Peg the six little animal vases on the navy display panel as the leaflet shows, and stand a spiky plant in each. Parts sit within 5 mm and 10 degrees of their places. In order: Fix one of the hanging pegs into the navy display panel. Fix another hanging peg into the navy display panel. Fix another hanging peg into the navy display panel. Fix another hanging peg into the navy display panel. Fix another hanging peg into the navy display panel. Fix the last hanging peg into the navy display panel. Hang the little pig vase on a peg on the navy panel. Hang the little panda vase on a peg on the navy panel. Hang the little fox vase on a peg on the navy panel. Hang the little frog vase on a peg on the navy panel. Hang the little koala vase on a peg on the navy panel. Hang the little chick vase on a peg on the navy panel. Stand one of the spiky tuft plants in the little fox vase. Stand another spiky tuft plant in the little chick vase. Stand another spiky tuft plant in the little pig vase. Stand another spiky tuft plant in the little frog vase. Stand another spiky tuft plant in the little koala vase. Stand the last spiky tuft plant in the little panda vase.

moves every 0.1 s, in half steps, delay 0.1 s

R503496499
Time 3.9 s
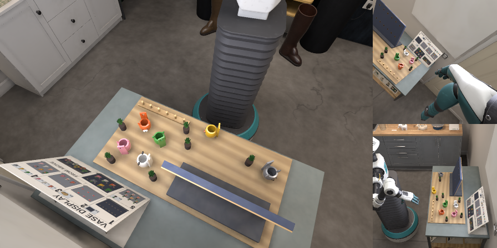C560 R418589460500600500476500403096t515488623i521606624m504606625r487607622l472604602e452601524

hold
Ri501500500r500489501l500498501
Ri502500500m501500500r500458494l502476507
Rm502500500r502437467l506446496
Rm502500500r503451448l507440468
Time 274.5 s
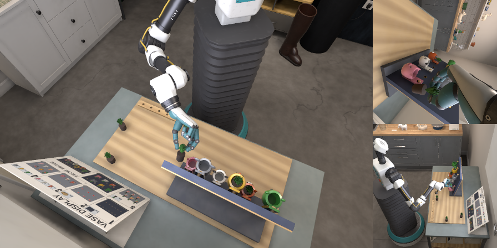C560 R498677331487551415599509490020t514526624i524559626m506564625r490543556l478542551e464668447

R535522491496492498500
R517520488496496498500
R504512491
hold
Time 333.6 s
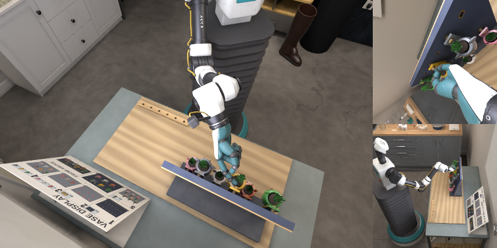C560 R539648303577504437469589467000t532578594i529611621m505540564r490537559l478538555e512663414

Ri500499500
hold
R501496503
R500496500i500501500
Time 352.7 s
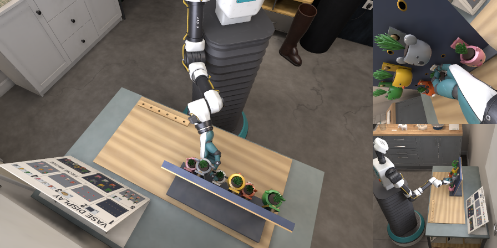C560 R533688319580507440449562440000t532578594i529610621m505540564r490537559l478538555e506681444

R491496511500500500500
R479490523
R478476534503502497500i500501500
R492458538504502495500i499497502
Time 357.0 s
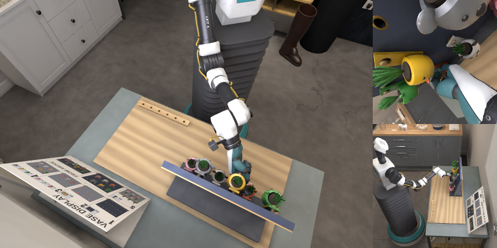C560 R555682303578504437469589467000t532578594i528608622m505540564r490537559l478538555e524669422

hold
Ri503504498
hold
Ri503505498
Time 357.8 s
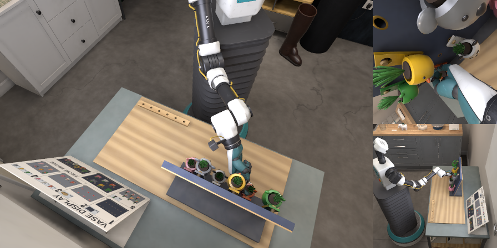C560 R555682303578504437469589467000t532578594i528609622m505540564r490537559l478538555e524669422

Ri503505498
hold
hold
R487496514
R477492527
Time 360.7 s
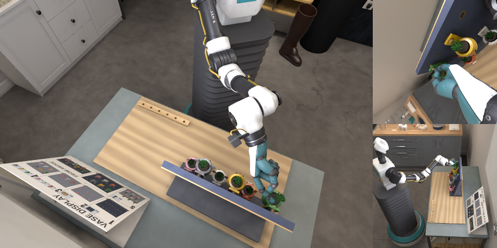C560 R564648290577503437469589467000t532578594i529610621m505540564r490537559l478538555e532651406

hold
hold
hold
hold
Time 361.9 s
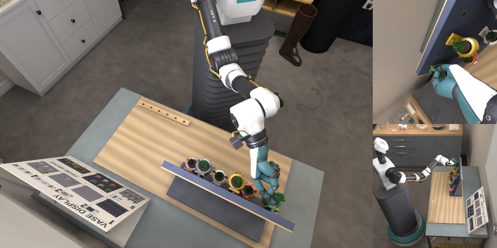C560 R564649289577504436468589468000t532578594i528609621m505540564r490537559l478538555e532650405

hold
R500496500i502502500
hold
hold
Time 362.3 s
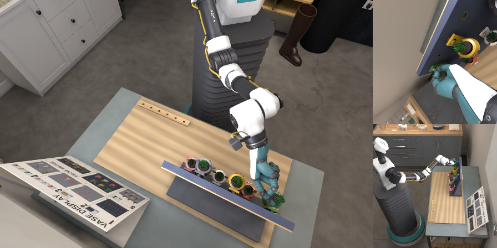C560 R564649288577504436468589468000t532578594i528609622m505540564r490537559l478538555e532649405

hold
R501496503i502503499
R502496505
Ri503502499
Ri502501499
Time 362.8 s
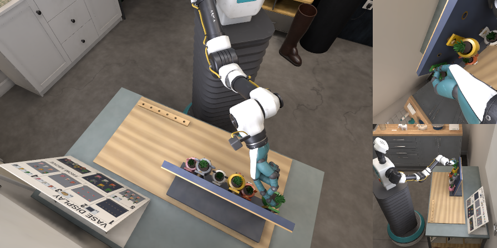C560 R564648289577504436468589468000t532578594i528609622m505540564r490537559l478538555e532649405

hold
Ri502504498
R500496504i502503498
R489496515
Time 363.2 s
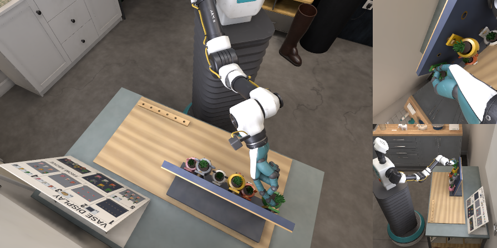C560 R564648289577504436468589468000t532578594i529610622m505540564r490537559l478538555e532650405

R476490524498500499500
R468472527491496500500i499500500
R462452527486490502500i498499501
R443450529480488504500i498498501
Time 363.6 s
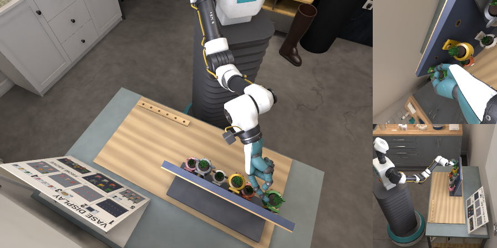C560 R559646292577503437469588465000t532578594i531612620m505540564r490537559l478538555e529653407

R422458533476490505500
R408476539476492505500
R404486542478494505500
R406496548481496509500
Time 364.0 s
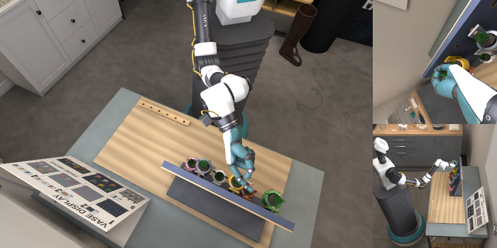C560 R542638300582496443468580449000t532578594i529610621m505540564r490537559l478538555e509663413

R408500553481498513500
R411506556484502515500
R416512559486504516500
R424524556490504517500
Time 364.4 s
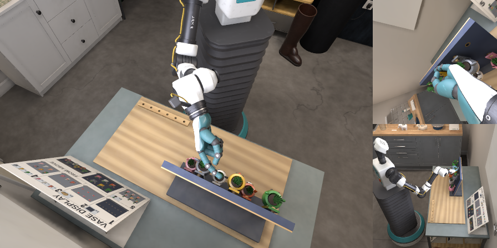C560 R522640311582497443461570440000t532578594i529610621m505540564r490537559l478538555e487668425

R436536550494504519500
R456544544500504515500
R476546538501504512500
R498536523501502507500
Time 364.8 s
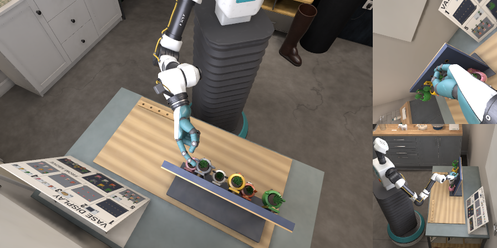C560 R510647320580504441452563439000t532578594i529610621m505540564r490537559l478538555e474668435

R511524509502500505500
R514512504
hold
R502498501
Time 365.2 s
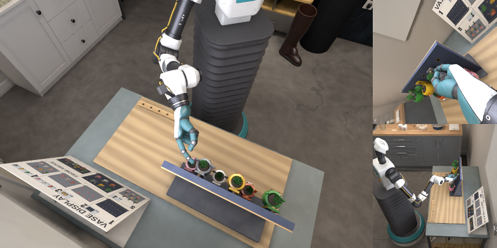C560 R511653323580508440449562440000t532578594i529610621m505540564r490537559l478538555e475671439

hold
hold
hold
R514496493
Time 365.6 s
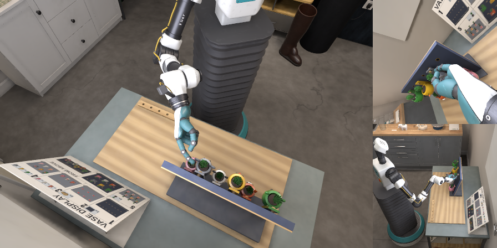C560 R510653323580508440449562440000t532578594i529610621m505540564r490537559l478538555e475671439

R525498483
R529498480
R524498485
R517498492
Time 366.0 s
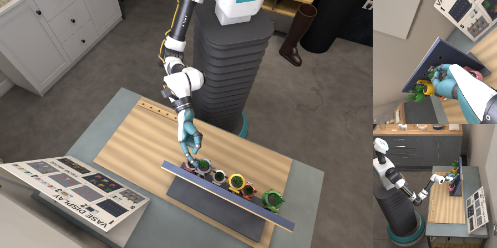C560 R515653319580508440449562440000t532578594i529610621m505540564r490537559l478538555e483673435

R511498496
hold
hold
hold
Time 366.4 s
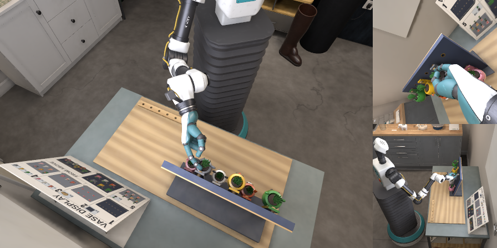C560 R516654318580508440449562440000t532578594i529610621m505540564r490537559l478538555e485673434

R502496501
R503498499501502498500
R501498498
hold
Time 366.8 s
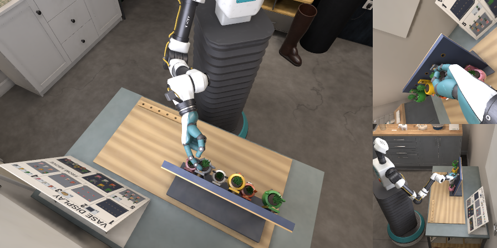C560 R516654318579507440449563441000t532578594i529609621m505540564r490537559l478538555e486673434

R498496499
R499498497
Ri501501500
R501498498
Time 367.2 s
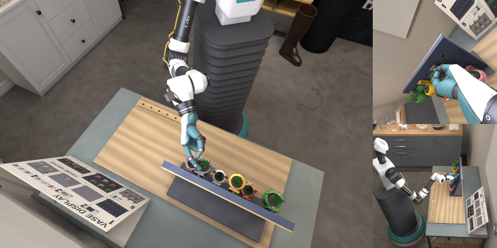C560 R516654317579507440449563441000t532578594i528608622m505540564r490537559l478538555e485673434

Ri501502500
Ri501503499
hold
hold
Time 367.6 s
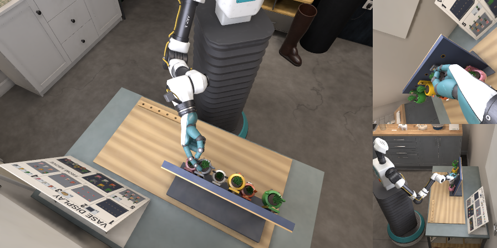C560 R516654317579507440449563441000t532578594i528608622m505540564r490537559l478538555e485673433

R504496502i501504498
R503496503
R503496503i501504498
hold
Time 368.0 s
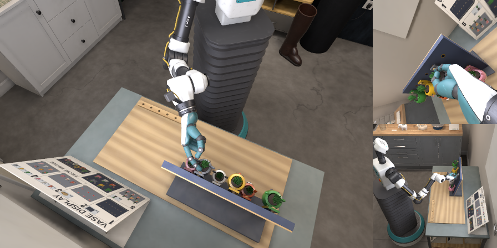C560 R516654317579507440449563441000t532578594i529609621m505540564r490537559l478538555e485673434

Ri501503499
hold
R500496504
R490496513
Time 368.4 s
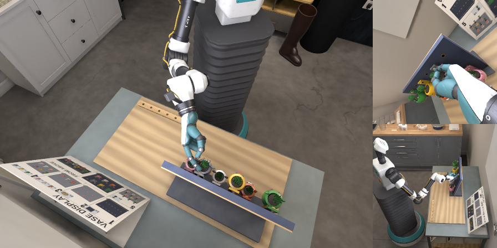C560 R516654318579507440449563441000t532578594i529610621m505540564r490537559l478538555e485673434

R478490521499498502500
R477470512498496505500i500499501
R489448495498494510500i499498501
R524444476500490515500
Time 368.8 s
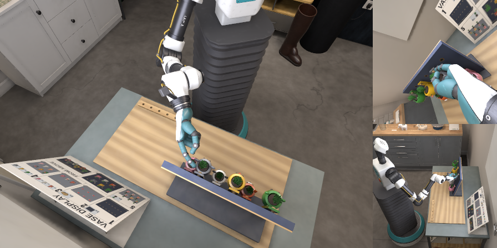C560 R511649319581509441449560439000t532578594i529611621m505540564r490537559l478538555e478670433

R560454464502488516500
R585478462506492516500
R587502467510496518500
R575520479512500517500
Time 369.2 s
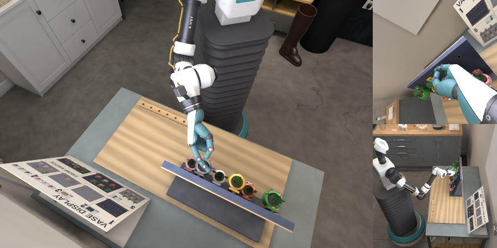C560 R524644313582519447446557438000t532578594i529610621m505540564r490537559l478538555e493668422

R558528489511502514500
R540528494509504509500
R529524493506504505500
R517514497
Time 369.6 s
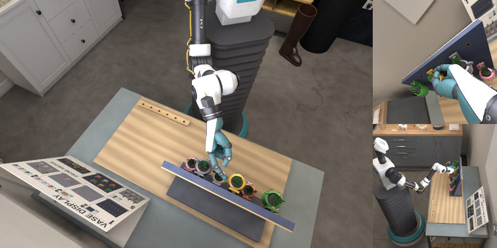C560 R535651309579531448441557443000t532578594i529610621m505540564r490537559l478538555e513667418

hold
hold
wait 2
R500504496499500502500
R499510487
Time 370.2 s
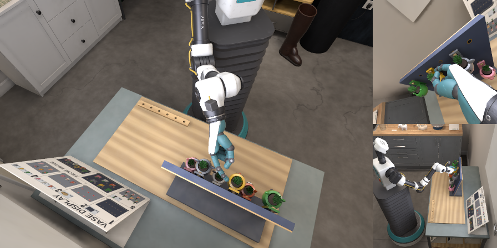C560 R536652309579531447440557443000t532578594i529610621m505540564r490537559l478538555e514667418

R503508484
R508502488
R510498493
R510498498
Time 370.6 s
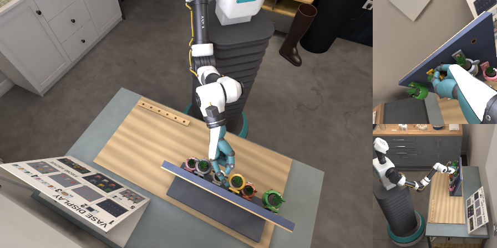C560 R537654305579532448440556443000t532578594i529610621m505540564r490537559l478538555e515666416

R508498501
Ri500499500
R504496506
R504494511
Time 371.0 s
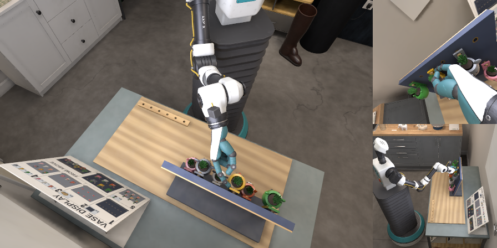C560 R537654305579532447440556443000t532578594i528610621m505540564r490537559l478538555e516665416

R512492512
R517490510
R521494503
R517498497
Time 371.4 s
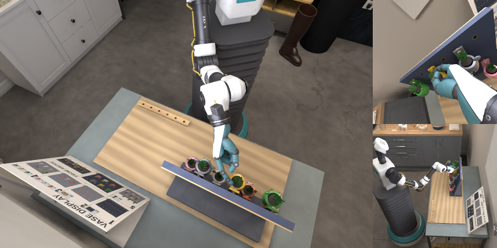C560 R540654306579532447440556443000t532578594i528610621m505540564r490537559l478538555e519666417

R513502495
R510500498
hold
hold
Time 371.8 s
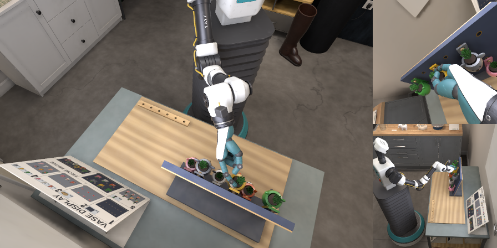C560 R542654305579532447440556443000t532578594i528610621m505540564r490537559l478538555e520665416

hold
hold
R502496501
R500496500502498501500
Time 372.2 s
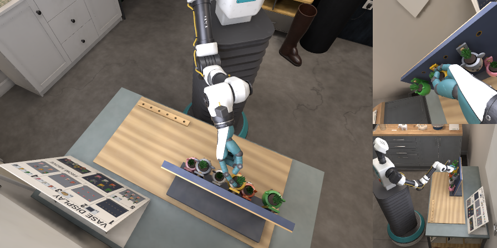C560 R542654305579532447440556443000t532578594i528610621m505540564r490537559l478538555e520665416

R501496498
R501498498
R500498500
R500498500
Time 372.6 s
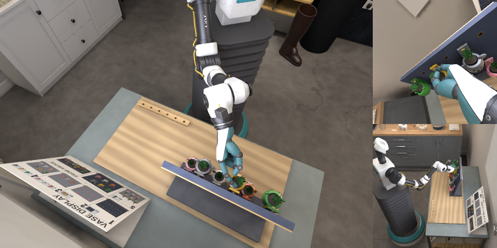C560 R542655305579532448440557443000t532578594i528608622m505540564r490537559l478538555e520664415

R500498500i501501500
hold
Ri501503499
R502496501
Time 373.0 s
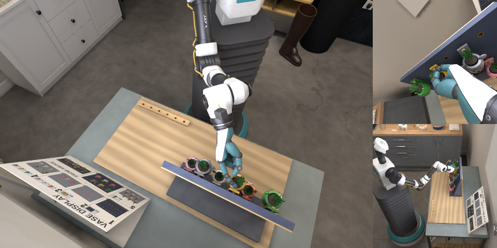C560 R542655304579532448440557443000t532578594i528608622m505540564r490537559l478538555e519664415

Ri501504499
hold
Ri502505498
Ri502504498
R503496503
R502496505i502505498
R502496505i502505498
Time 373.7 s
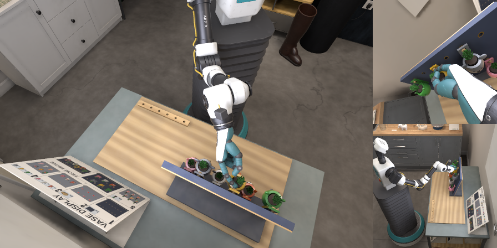C560 R542655304579532448440557443000t532578594i529609622m505540564r490537559l478538555e520664415

hold
Ri501505498
hold
hold
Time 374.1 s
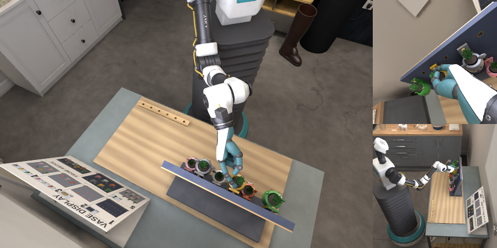C560 R542654305579532448440557443000t532578594i529610621m505540564r490537559l478538555e520664416

R494494508
R487490514
R482482525
R483472538499500502500i499498501
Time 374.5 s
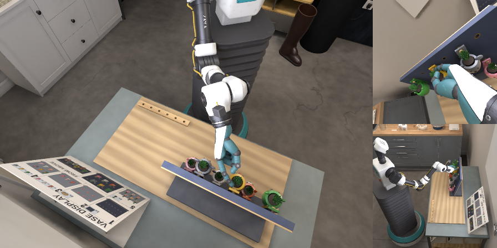C560 R539653307579532448440557443000t532578594i530614620m505540564r490537559l478538555e517666417

R493462558i499496501
R507454573
R516450582i500498501
R518448583
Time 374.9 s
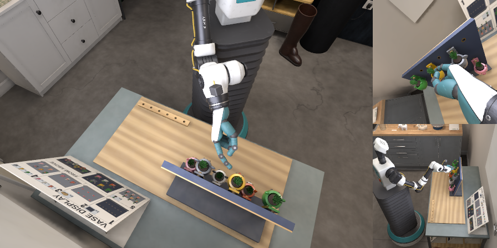C560 R539645321579533448439556444000t532578594i529610621m505540564r490537559l478538555e519669421

R516452577
R513458569
R509466557
R508472545
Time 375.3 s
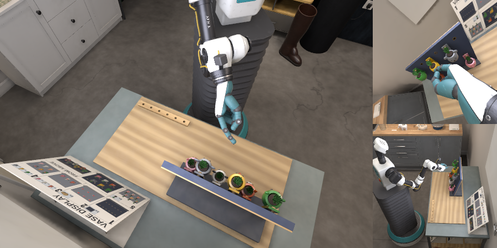C560 R541637335579533448439556444000t532578594i529610622m505540564r490537559l478538555e527670425

R505482528
hold
hold
hold
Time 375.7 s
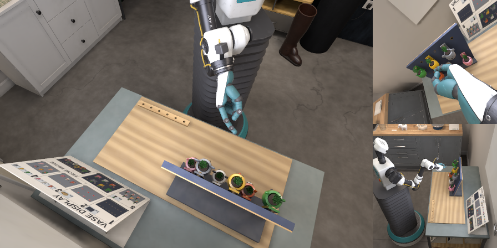C560 R541635338579533448440556443000t532578594i529610622m505540564r490537559l478538555e529670426

Rt500498503
Rt499485515i498499501m500498512
Rt494456530i496498502m500510540r500501501l500500501
Rt489430527i495496502m500541556r500502505l501501502
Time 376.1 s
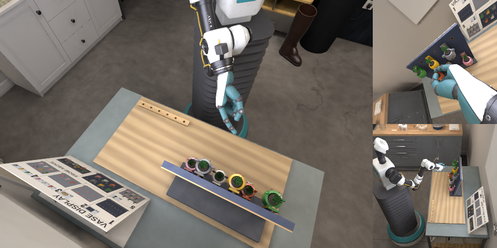C560 R541635338579533448440556443000t531561612i527609623m505538582r490538559l478538555e529670426

Rt487434514m501564544r500501504l501501503
Rt488453500m501554519l501500502
Rt493476495m500528502r500500502l500500502
Rm500510499r500501501
